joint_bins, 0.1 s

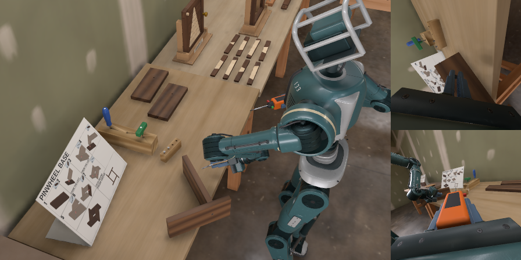R joints -57 6 28 123 -54 65 -110, 212 -235 977, 72 69 -1, 69 -72 0, 42. L joints 71 15 -139 115 6 -109 -161, 389 147 884, 86 27 -44, -52 48 -71, 7. Torso joints 496. Base. Camera 0 1225 2240, 28 -65 -71, -92 -38 -2

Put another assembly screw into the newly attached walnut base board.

128 128 128 128 128 128 128 73 129 131 126 124 126 134 129 0 128 128 128 128
